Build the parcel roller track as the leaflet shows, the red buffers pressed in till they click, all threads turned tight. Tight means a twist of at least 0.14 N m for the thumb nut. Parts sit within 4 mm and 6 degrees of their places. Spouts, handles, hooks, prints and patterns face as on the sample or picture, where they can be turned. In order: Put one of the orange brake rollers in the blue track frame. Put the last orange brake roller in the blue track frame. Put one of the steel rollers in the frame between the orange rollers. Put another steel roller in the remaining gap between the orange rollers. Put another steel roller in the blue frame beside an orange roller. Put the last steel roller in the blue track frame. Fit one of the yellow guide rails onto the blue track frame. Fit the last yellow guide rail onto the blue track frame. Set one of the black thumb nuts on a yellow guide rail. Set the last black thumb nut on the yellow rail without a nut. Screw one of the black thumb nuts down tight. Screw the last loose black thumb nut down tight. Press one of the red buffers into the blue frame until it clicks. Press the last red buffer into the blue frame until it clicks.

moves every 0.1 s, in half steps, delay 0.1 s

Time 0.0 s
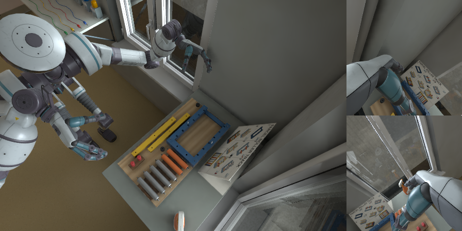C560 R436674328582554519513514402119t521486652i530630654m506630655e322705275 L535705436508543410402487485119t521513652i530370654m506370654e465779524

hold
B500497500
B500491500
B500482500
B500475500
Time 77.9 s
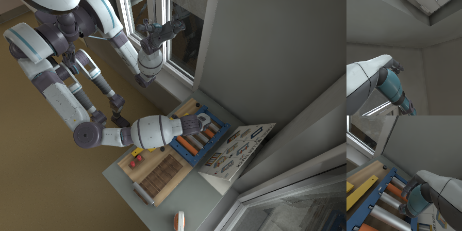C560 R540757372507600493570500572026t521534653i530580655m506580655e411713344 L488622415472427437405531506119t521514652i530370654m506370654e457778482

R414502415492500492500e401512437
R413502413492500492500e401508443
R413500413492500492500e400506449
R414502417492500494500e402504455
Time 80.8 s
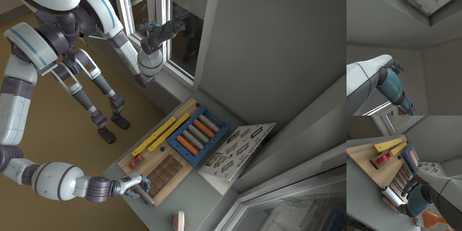C560 R465768293534588467570499572026t521535653i530580655m506580655e323716318 L488622415472427438405531506119t521514652i530370654m506370654e457778481

R502538500
R500530500
R500518500
hold
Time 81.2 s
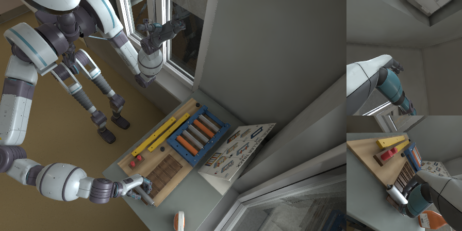C560 R466774293534588467570499572026t521534653i529581655m506580655e323719319 L488622415472427438405531506119t521514652i530370654m506370654e457778481

hold
Rt500502500m500498500
Rt500506500m500494500
hold
Rt500503499i500498499m500499499
Rt501511497i500493498m501497498
Rt502518495i500488497m501494497
Rt502520494i500487496m501493497
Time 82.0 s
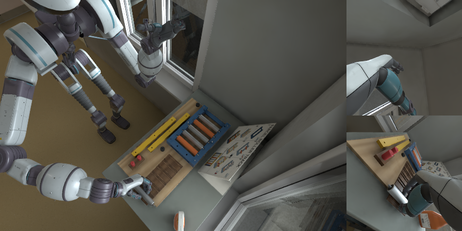C560 R466774293534588467570499572021t521537653i530580654m506578654e323719319 L488622415472427438405531506119t521514652i530370654m506370654e457778481

Rt502520494i500487496m500492497
Ri500487496
hold
R500498500
R500486500
R500468500e499480494
R502438500
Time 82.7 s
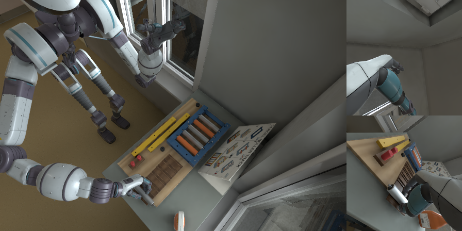C560 R466772293534588467570500571020t521538653i530579654m506577654e323717318 L488622415472427438405531506119t521514652i530370654m506370654e457778481

R505416505
R523416527
R546430550499500502500
R569460569e556494494
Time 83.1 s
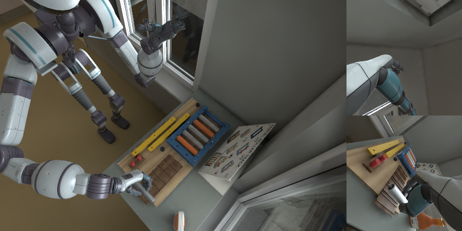C560 R468758296534588467570500572020t521538653i530579654m506577654e324713317 L487622415472427438405531506119t521514652i530370654m506370654e457778481

R580484578e567504497
R582498584e575512501
R582498584498500500500e576514505
R580496585498500500500e579512509
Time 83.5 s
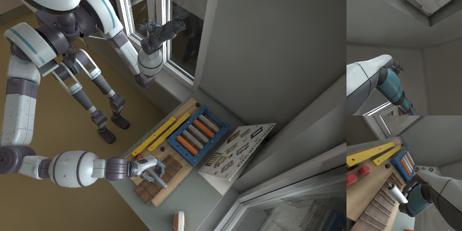C560 R484755312532588467570501571020t521538653i530579654m506577654e337714316 L488622415472427438405531506119t521514652i530370654m506370654e457778481

R580498585e581510510
R582498584498500500500
R582500584
R582496584498500500500
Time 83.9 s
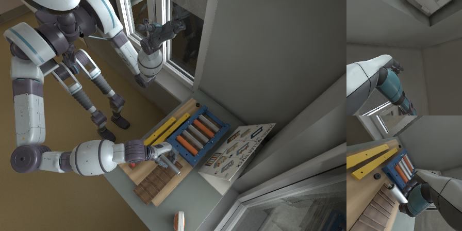C560 R500754329531588465570503571020t521538653i530579654m506577654e353716318 L488622415472427438405531506119t521514652i530370654m506370654e457778481

R580498585
R580498585498500500500e590502528
R580498585e590498530
R582496584498500500500
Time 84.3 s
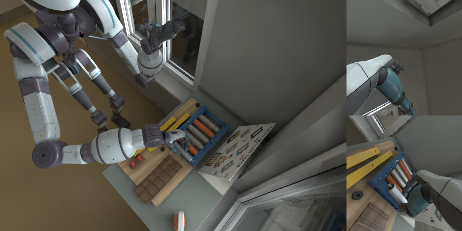C560 R517754346530588464570505571020t521538653i530579654m506577654e372718324 L488622415472427438405531506119t521514652i530370654m506370654e457778481

R580502585
R582498584498500500500t502520494i499486496m500495498
R580498585
R580498585498500500500e590492553
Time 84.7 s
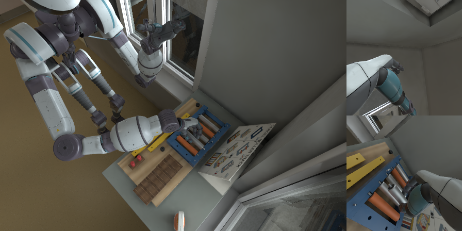C560 R533754363529588463571506571020t521538653i530580654m505577654e391718332 L488622415472427438405531506119t521514652i530370654m506370654e457778481

R580498585e587488556
R582498584498500500500e586486562
R580498585e586488569
R579498583498500500500e583486572
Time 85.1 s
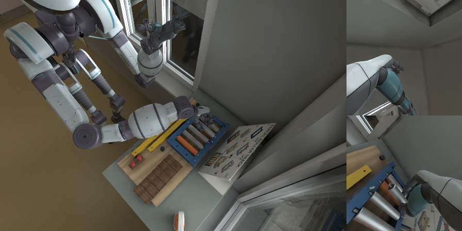C560 R550754380528588462571507570020t521538653i530580654m505577654e409716344 L488622415472427438405531506119t521514652i530370654m506370654e457778481

R577498581e579486575
R568508571e568490571
R556516558498500500500
R536524534
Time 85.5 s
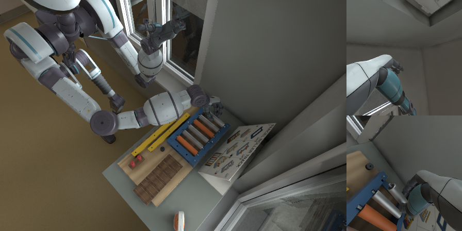C560 R566756397527588461571509570020t521538653i530580654m505577654e428713362 L488622415472427438405531506119t521514652i530370654m506370654e457778481

R517528516
R502528501
R498518499
R498508500
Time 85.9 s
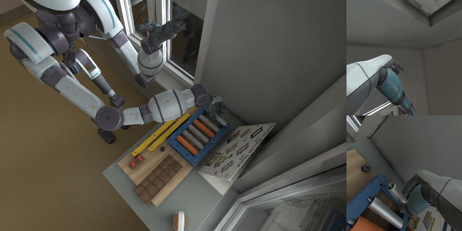C560 R568761399527588461571509570020t521538653i530580654m505577654e430715366 L488622415472427438405531506119t521514652i530370654m506370654e457778481

hold
hold
hold
hold
R495504503497498497500
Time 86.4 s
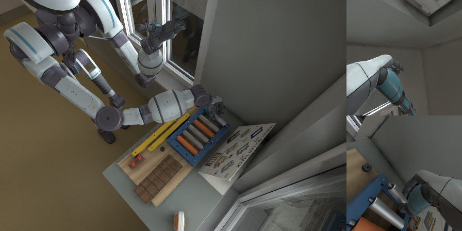C560 R568762399527588461571509570020t521538653i530580654m505577654e429715366 L488622415472427438405531506119t521514652i530370654m506370654e457778481

R490512509497496495500
R490522509495496495500
R493524506497498497500
R497524503
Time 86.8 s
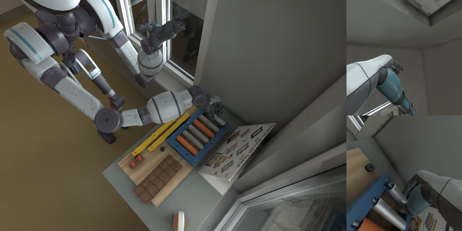C560 R567764400531586459569509571020t521538653i530580654m505577654e427718365 L488622415472427438405531506119t521514652i530370654m506370654e457778481

R498522500
R500512498
hold
hold
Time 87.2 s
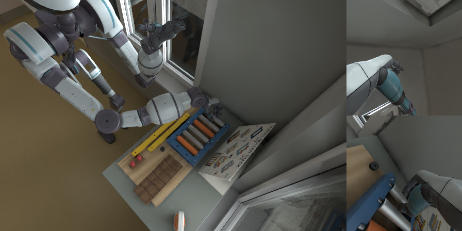C560 R566768400531586459570509571020t521538653i530580654m505577654e427720365 L488622415472427438405531506119t521514652i530370654m506370654e457778481

hold
Rt501510497i500493498m500498499
Rt501500500i500499500m500499500
R500496500t500499500i500501500m500501500
R500494500
R500486500t500499500i500501500m500502500
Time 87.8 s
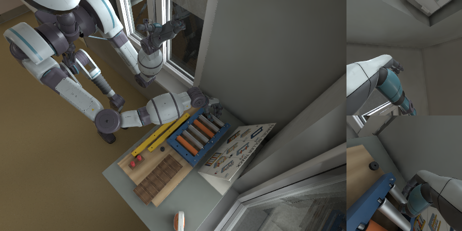C560 R566768400531586459570509571023t522536653i530581655m505577654e427720365 L488622415472427438405531506119t521514652i530370654m506370654e457778481

R498474500i500501500m500502500
R491454498500504500500e497478482
R483442496504510499500t500499500m500502500e491476473
R463452491508520498500i500499500m500502500
